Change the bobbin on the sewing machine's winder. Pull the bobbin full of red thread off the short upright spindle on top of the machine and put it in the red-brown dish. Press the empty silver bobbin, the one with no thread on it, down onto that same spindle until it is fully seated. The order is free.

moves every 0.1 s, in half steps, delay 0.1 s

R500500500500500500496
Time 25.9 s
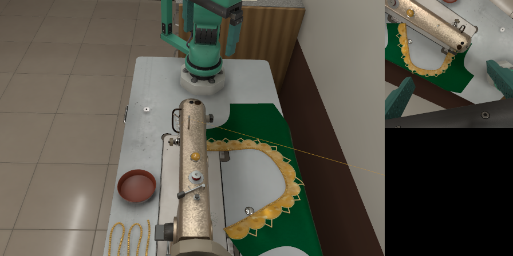C547 R510603405500600500428500570110

R499504494
R497510486500498500485
R493524467500496500500
R490538446500492500486
R485554424500488500500
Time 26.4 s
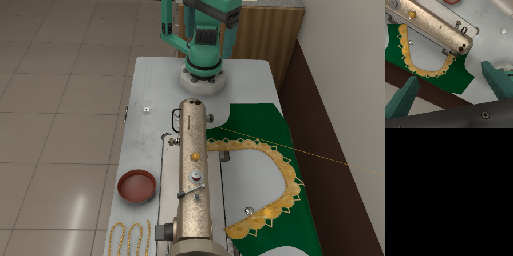C547 R509606402500600500428500569085

R481564407500484500486
R476570397500482500500
R474570393500478500486
R473570390500474500500
R473570390498472499487
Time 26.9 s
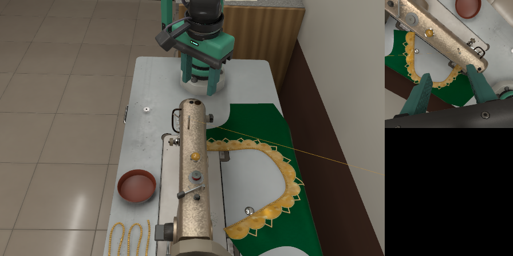C547 R504619382500600501420500559053

R479574392498472499500
R487580397497472501500
R500584407498470499500
R513586420500466500500
R521580437500466500500
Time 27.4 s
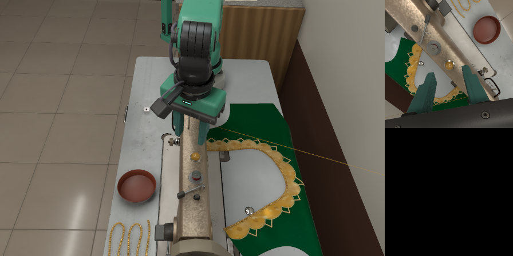C547 R502635361500600500409500541040

R524570456498470499500
R519554474497480501500
R510540488
R505524496500496500500
hold
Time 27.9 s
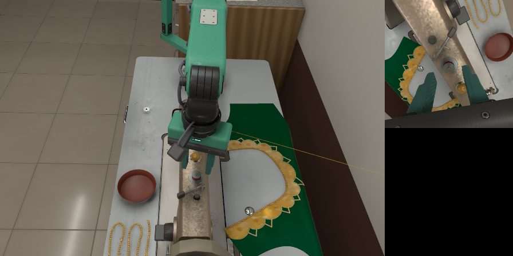C547 R505647353500600500403500526040

hold
hold
R500500500500500500497
R500508500500500500497
R499518502
R501530503500500500497
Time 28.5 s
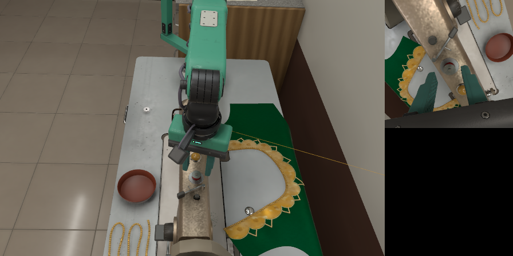C547 R505648353500600500403500525037

R500538504500500500496
R500536504
R500528504
hold
hold
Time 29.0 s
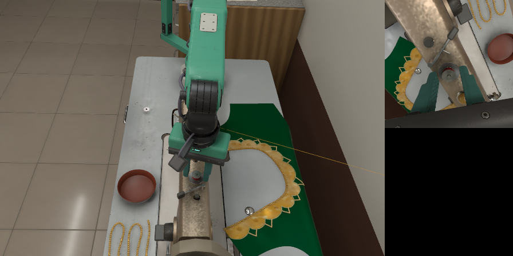C547 R505655354500600500403500525033

R500502500
R500502500500500500467
hold
R500500500
hold
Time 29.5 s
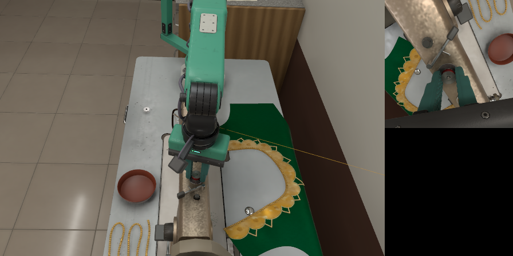C547 R505656354500600500403500525019

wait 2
R500494500
R500486500
R500472500
R500462500
R500462500
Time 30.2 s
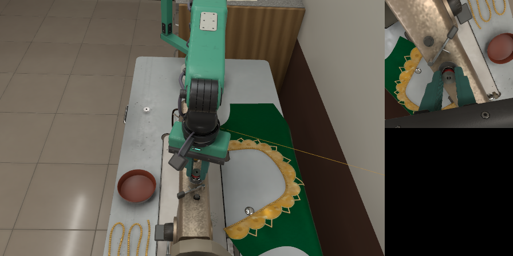C547 R505653354500600500403500525019

R500470500
R500484500
hold
R500498500
hold
hold
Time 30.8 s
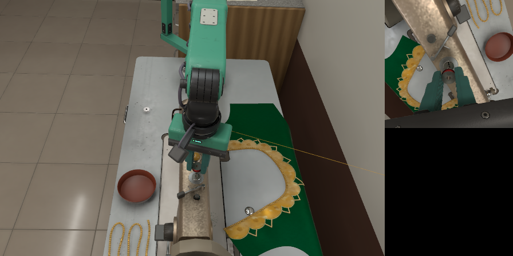C547 R505648354500600500403500525019

R488498507500502500500
R475496517500504500500
R448492533500510500500
R424492549500512500500
R404506562
R396526569
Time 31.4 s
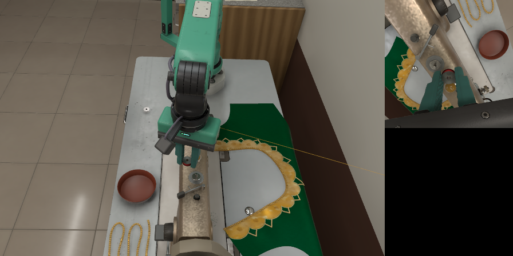C547 R498647359500600500404500529019

R405560563500500500500
R421590554500498500500
R434614543500496500500
R443626537500496500500
R450632534500494500500
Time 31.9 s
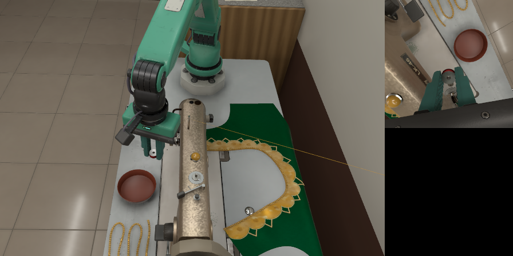C547 R480660371500600500405500530019

R453632532
R457628530500494500500
R461622527
R467608522500496500500
R475590517
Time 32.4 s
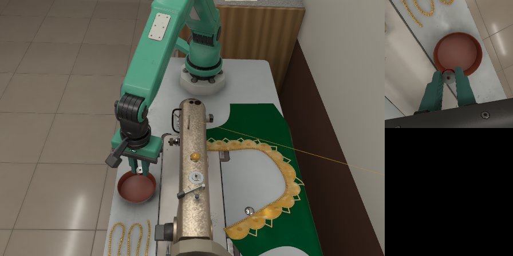C547 R471685377500600500404500527019

R484564511
R491542506
R496522502
hold
hold
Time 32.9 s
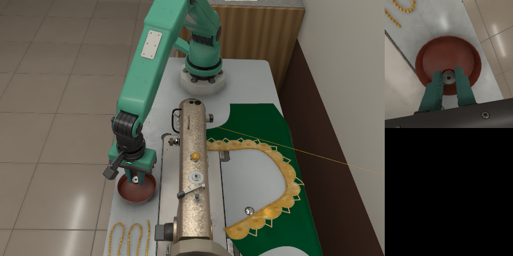C547 R466701379500600500403500525019

hold
R501512498
R501524498
R500538500
R500542500
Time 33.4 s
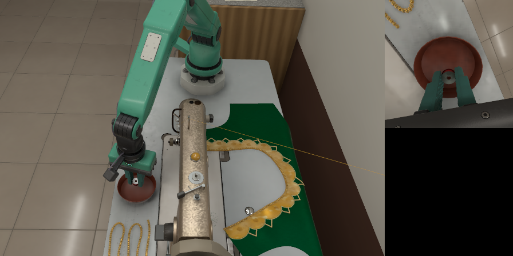C547 R466703379500600500403500526019

R500538500
R500528500500498500514
hold
hold
hold
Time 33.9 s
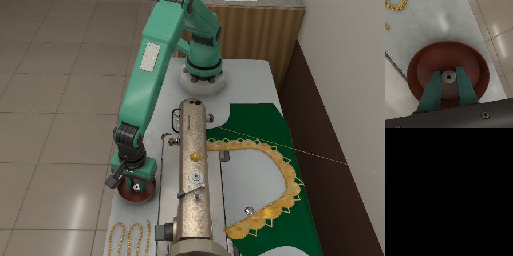C547 R466709379500600500403500525032

hold
hold
R500488500
R500474500
R501446503
R501426510
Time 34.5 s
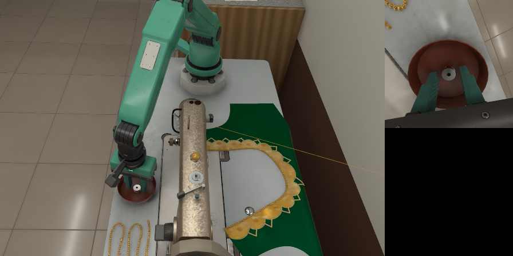C547 R467707379500600500403500525033

R501420543500502500500
R502430579500502500503
R500452612
R499472625
R499488632
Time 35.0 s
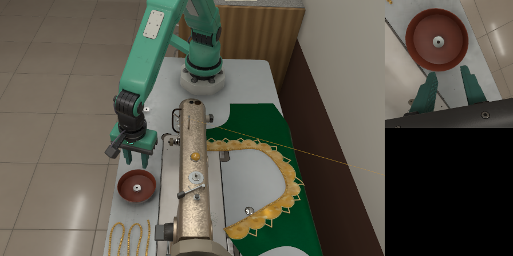C547 R467693392500600500403500525036

R498498634
R499506635
R499512632500500500503
R499516632
R499518632
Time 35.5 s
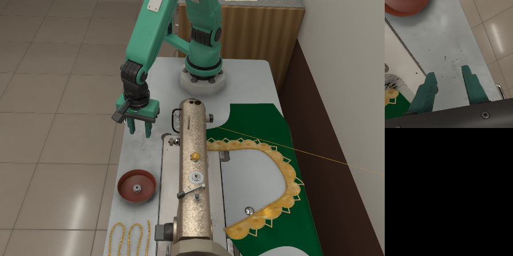C547 R466694420500600499403500525039

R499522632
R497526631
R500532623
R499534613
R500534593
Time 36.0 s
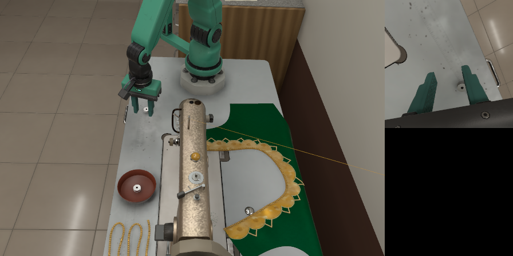C547 R465698444499600499403500525039

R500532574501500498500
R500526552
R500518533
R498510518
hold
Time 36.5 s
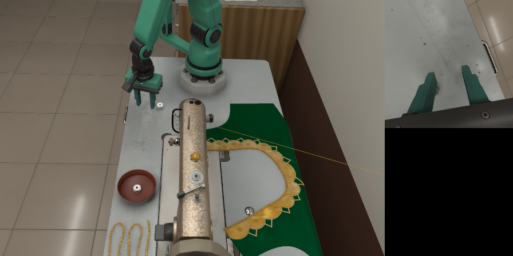C547 R465705460500600500403500525039

hold
hold
R510500504501510498500
R520500510505520496500
R531500515508530491500
R535500520513536487500
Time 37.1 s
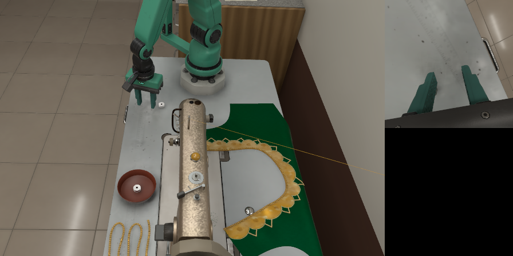C547 R466705461500600500404500528039

R538498522516540486500
R540498523519542486500
R541498521519542489500
R539500520521540490500
R535500520520536491500
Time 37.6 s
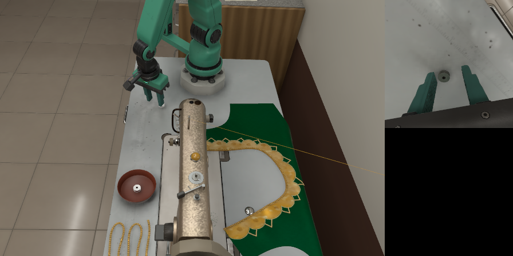C547 R474705465511599510417504555039

R527500517516528494500
R517498511510518495500
hold
hold
hold
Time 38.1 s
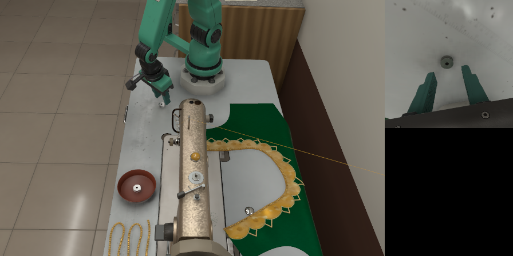C547 R480705468518597518429500570039

R499500502500500500500
hold
R498504499
R496508495498500503500
R494516491498500503496
R493524493498500503500
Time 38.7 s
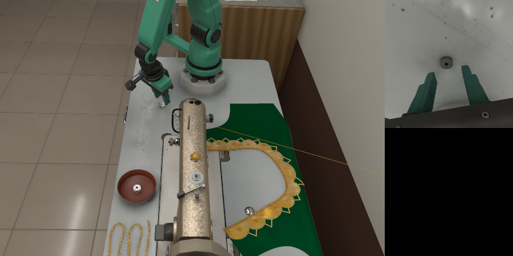C547 R479705468518597518429500570039

R496528495499500502494
R497524498
R498516499
hold
hold
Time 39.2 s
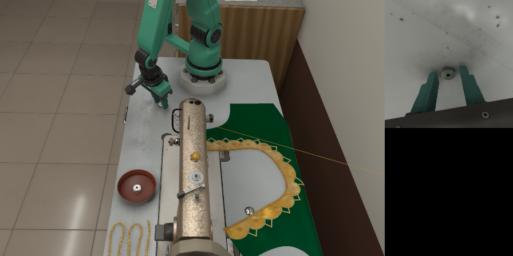C547 R479710467517597516429500570033

hold
R500500500500500500467
hold
hold
hold
hold
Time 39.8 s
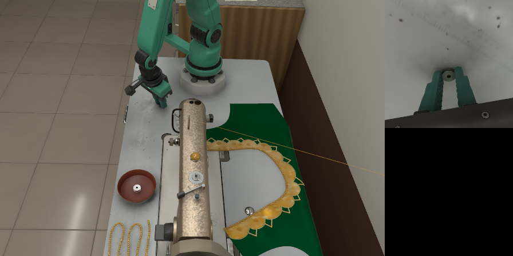C547 R478710467517597516429500570019

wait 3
R495488497
R487478494
R466478483500504500500
R448486474500508500500
R438498470500512500500
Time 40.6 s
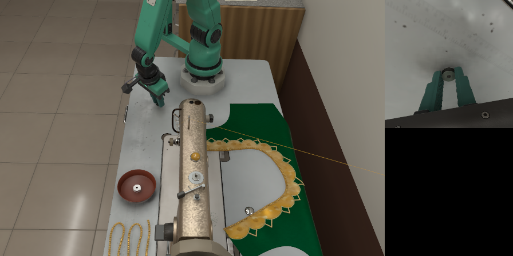C547 R475707466517597516430501571019

R445508472500510500500
R461516480
R477520488499504502515
R490516494499502502500
hold
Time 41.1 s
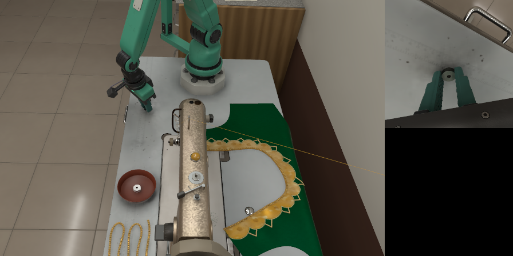C547 R466709461518597515434500575019

hold
hold
hold
R502502501492500509500
R502502501484500518500
R502502501477500528500
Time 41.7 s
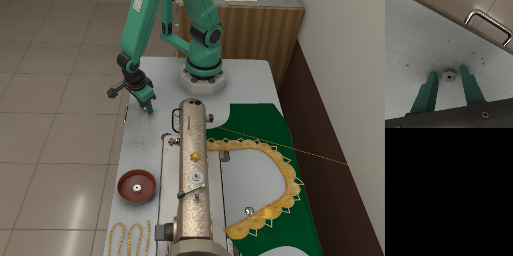C547 R466710461515598513434500575034

R500502500474500529500
R500500500482500521500
hold
hold
R500500500500500500466
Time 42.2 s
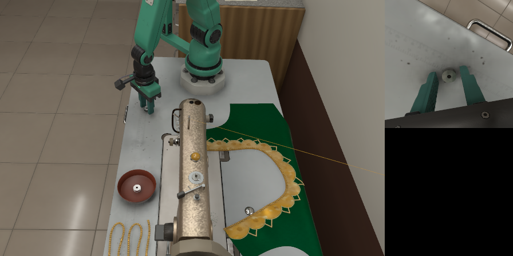C547 R466710461500600500434500575034

hold
hold
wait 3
R500492500
R500482500
R500468500
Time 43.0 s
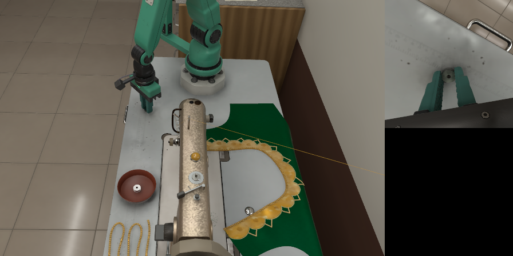C547 R466710461500600500434500575019

R500460500
R500462500
R500472500
hold
R500494500
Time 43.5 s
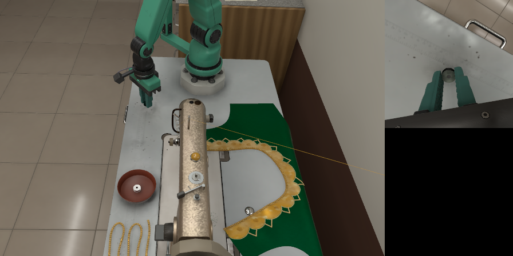C547 R466703461500600500434500575019

hold
hold
R501492491
R505484477499498502500
R510466454499494502500
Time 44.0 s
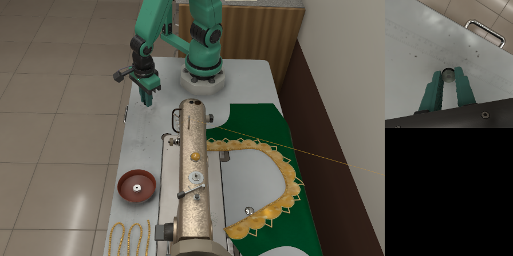C547 R466702460500600500434500575019

R515450431500492500500
R519434410500490500500
R522426398500490500500
R524422392500490500500
R525420390500490500500
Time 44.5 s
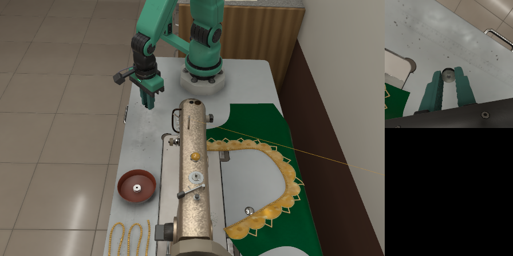C547 R470690444500600500429500571019

R526420389500488500500
R526420389500488500500
R526420389500484500500
R523420389500482500500
R523420389500480500500
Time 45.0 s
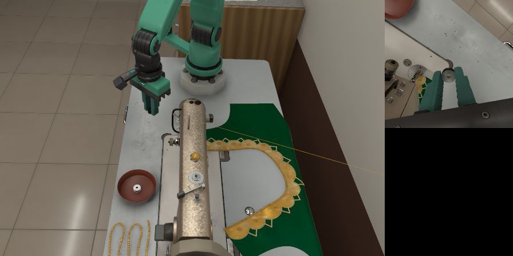C547 R475675424500600500424500565019

R523420389500480500500
R523420389500480500500
R523422389500480500500
R529426388500480500500
R536434385497480501500
